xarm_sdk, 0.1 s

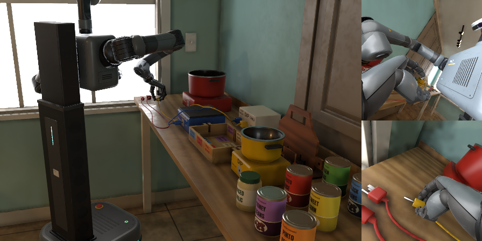R 537 12 30, 6 10 -99, 86 -52 0, 15, tips 16 30 123, 25 62 125, 6 61 124, -13 41 61. L 250 78 196, -77 -63 -4, -53 68 -50, 24, tips 17 -19 123, 26 -74 125, 6 -44 75, -13 -40 66. Base. Camera -988 -1452 574, 73 61 -31, 65 -76 1
right.set_servo_cartesian([537.1, 12.4, 29.8, -179.9, -6.8, 58.8])
right.set_gripper_position(129)
right.move_thumb(15.8, 30.3, 122.9)
right.move_index(24.8, 61.6, 124.8)
right.move_middle(5.6, 61.3, 124.3)
right.move_ring(-13.2, 40.6, 61.3)
left.set_servo_cartesian([249.7, 78.4, 196.2, -94.3, -60.0, 132.9])
left.set_gripper_position(211)
left.move_thumb(16.7, -18.6, 123.4)
left.move_index(26.0, -73.8, 124.9)
left.move_middle(5.6, -44.0, 74.9)
left.move_ring(-13.1, -40.4, 66.4)
base.move(0.0, 0.0, 0.0)

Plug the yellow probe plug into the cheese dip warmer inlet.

right.set_servo_cartesian([537.5, 11.5, 51.6, -179.9, -6.8, 58.7])
right.set_gripper_position(0)
right.move_thumb(19.8, 51.3, 115.9)
right.move_index(23.8, 47.6, 119.8)
right.move_middle(5.6, 50.3, 119.4)
right.move_ring(-13.2, 40.6, 59.1)
left.set_servo_cartesian([249.5, 78.3, 196.2, -94.3, -60.0, 132.9])
left.set_gripper_position(214)
left.move_thumb(16.4, -17.9, 123.4)
left.move_index(26.0, -73.2, 124.9)
left.move_middle(5.6, -44.0, 75.0)
left.move_ring(-13.2, -40.4, 66.5)
